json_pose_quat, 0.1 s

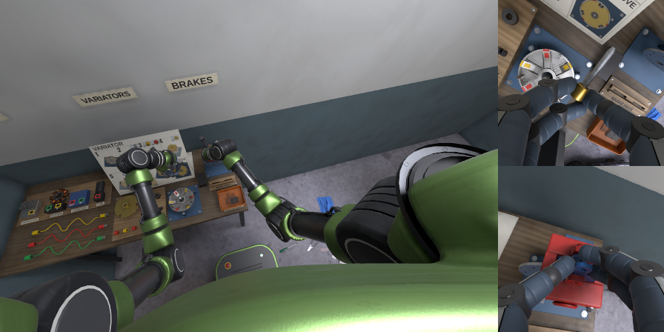R 660 23 219, 76 -5 -65, 23 -91 34, 8, tips 0 -14 145, 12 7 145, -12 14 147. L 553 207 241, 14 0 -99, 47 -88 7, 0, tips 0 9 145, 12 -12 148, -12 -1 144. Base. Camera 99 -16 952, 48 -13 -87, -26 -97 0
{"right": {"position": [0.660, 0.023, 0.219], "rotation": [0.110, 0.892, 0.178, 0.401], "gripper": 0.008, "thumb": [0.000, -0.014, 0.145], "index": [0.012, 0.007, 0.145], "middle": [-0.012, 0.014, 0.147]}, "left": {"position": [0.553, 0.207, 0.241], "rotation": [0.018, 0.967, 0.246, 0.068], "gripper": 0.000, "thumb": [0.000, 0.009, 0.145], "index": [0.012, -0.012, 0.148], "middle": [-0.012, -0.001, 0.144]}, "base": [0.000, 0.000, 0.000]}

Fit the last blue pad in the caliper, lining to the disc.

{"right": {"position": [0.660, 0.024, 0.203], "rotation": [0.119, 0.867, 0.170, 0.453], "gripper": 0.000, "thumb": [0.000, -0.009, 0.143], "index": [0.012, 0.006, 0.145], "middle": [-0.012, 0.007, 0.144]}, "left": {"position": [0.553, 0.206, 0.241], "rotation": [0.017, 0.967, 0.246, 0.068], "thumb": [0.000, 0.000, 0.142], "index": [0.012, 0.004, 0.140], "middle": [-0.012, 0.001, 0.143]}}
